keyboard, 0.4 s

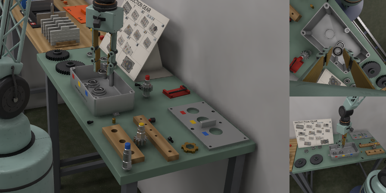R -122 747 1668, -1 100 2, -90 -2 43, 45. Base. Camera 869, 2 46 89, 100 -5 0

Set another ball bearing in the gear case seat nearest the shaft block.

> d16 f36 s64 x9
